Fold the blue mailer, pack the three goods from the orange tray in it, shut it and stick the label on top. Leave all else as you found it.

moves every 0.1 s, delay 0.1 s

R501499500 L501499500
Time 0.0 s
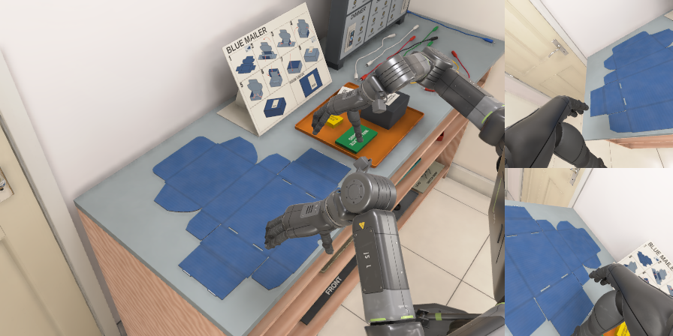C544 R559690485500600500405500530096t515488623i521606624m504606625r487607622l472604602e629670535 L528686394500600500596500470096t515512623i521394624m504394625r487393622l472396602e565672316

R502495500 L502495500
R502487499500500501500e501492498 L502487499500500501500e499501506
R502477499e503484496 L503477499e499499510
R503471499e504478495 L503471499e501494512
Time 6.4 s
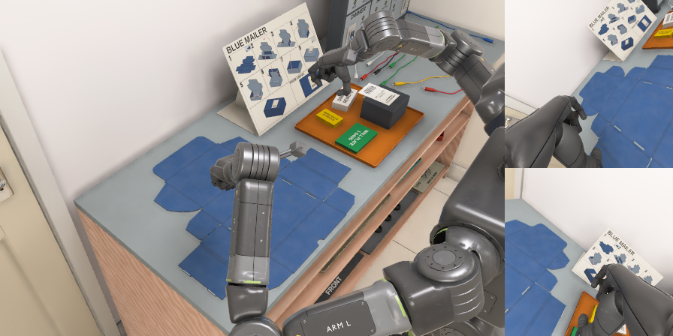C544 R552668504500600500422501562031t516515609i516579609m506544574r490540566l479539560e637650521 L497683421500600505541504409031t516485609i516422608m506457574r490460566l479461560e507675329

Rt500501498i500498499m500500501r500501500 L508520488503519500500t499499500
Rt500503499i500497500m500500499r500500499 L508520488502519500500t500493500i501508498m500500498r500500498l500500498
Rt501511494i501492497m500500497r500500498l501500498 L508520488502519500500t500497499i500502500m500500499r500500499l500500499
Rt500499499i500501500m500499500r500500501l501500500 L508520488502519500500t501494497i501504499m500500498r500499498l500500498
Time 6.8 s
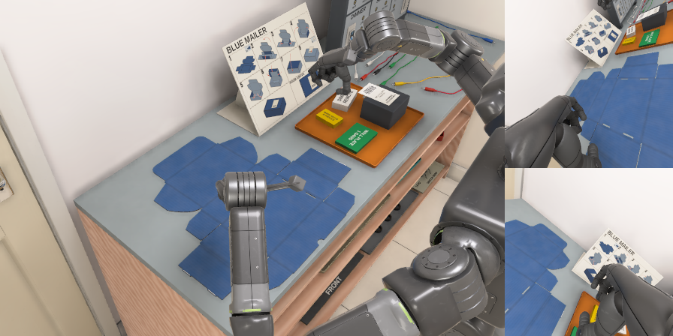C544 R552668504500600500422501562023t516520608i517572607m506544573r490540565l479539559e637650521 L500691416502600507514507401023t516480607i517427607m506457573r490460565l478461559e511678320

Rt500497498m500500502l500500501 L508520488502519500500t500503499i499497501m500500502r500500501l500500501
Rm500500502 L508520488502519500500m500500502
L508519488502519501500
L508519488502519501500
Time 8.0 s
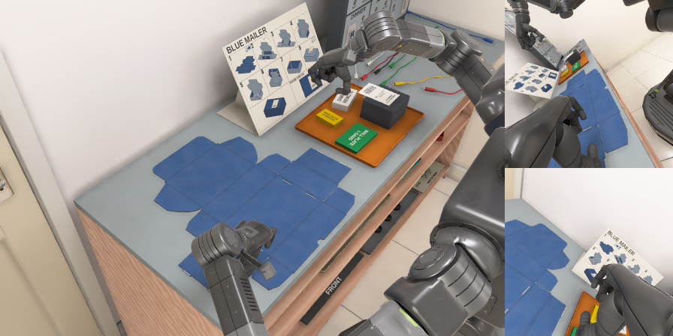C544 R552668504501600500422501562027t516518606i516576608m506544574r490541566l478539560e637650521 L508715403508599512444514418028t516483606i516423608m506457574r490460566l478461560e518685311

hold
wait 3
R502498500 L502498499
hold
hold
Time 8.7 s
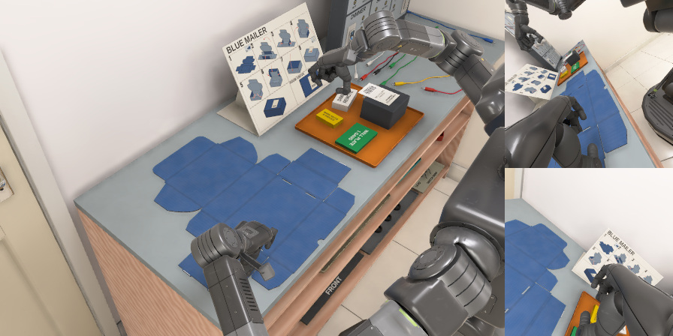C544 R552668504501600500422501562027t516518606i516576608m506544574r490541566l478539560e637650521 L508714403508599512444514418028t516483606i516423608m506457574r490460566l478461560e518685311

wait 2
R501500498499500500500
R499503495496500501500
R496507491492501502500
R493510487488501502500
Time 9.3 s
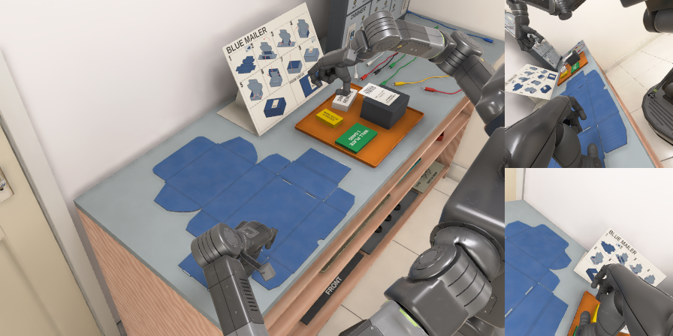C544 R552670502500600494422503562027t516518606i516576608m506544574r490541566l478539560e637652521 L508714403508599512444514418028t516483606i516423608m506457574r490460566l478461560e518685311

R490513481484502502500e496508500
R488516476479503503500e497509500 Le499497500
R487516472475504503500e497512500
R486516468470506503500e496516499
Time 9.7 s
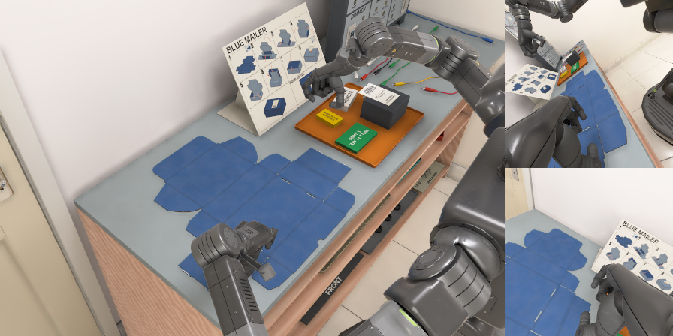C544 R546676491496594466424519562027t516518606i516576608m506544574r490541566l478539560e635656521 L508714403508599512444514418028t516483606i516423608m506457574r490460566l478461560e518684311

R485514465466508502500e496519499
R484511462462510500500e495520498
R483507462458512498500e495522498
R483501463454514497500e497523497
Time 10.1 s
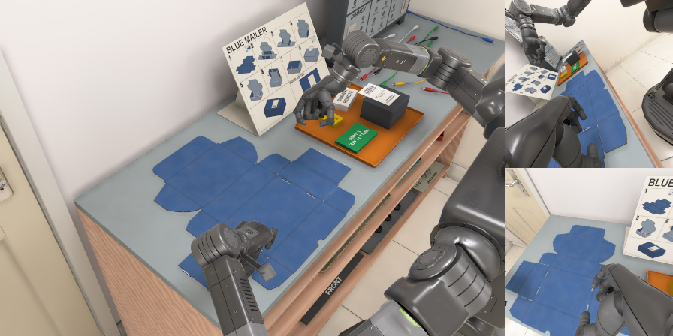C544 R539680474488564425432550554027t516518606i516576608m506544574r490541566l478539560e633664520 L508715403508599512444514418028t516483606i516423608m506457574r490460566l478461560e518684311

R483496467452516495500e499524497
R484489473450517493500e499524496
R484484480450517490500e501522497 L502499500
R484478488449516489500e502519497
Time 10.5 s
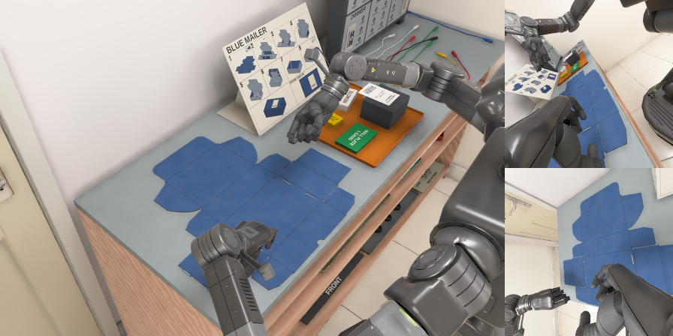C544 R531674462470504405449584520027t516518606i516576608m506544574r490541566l478539560e633673519 L508715403508599512444514418028t516483606i516423608m506457574r490460566l478461560e518684311

R485475496450516488500e504517497
R487473504451515488500e506514498
R489472511453514488500e508510499
R491473518455513488500e509506500
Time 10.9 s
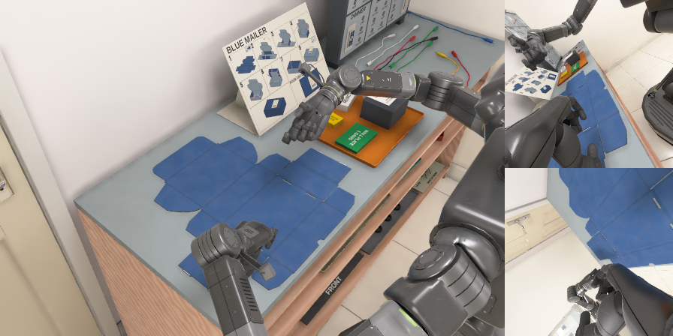C544 R524662463447452430464587467027t516518606i516576608m506544574r490541566l478539560e634679518 L508714403508599512444514418028t516483606i516423608m506457574r490460566l478461560e518684311

R493475523457512488500e510503501
R494479526459512488500e510501502
R495484528461512487500e510499502
R495491531462512486500e511498502
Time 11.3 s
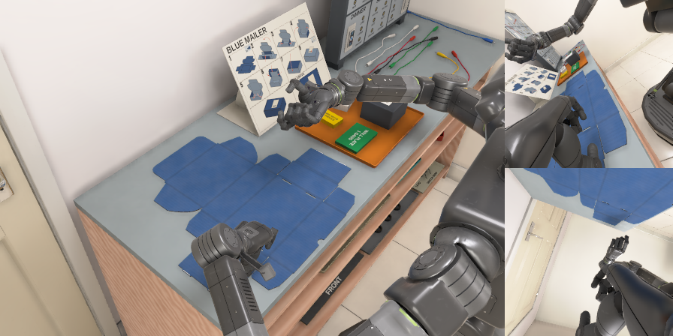C544 R519653476428435476469561427027t516518606i516576608m506544574r490541566l478539560e638679519 L508715403508599512444514418028t516483606i516423608m506457574r490460566l478461560e518684311

R496499531463512484500e511497502
R497509532463512481500e510498502
R499516530464511479500e512496503
R501525527465510478500
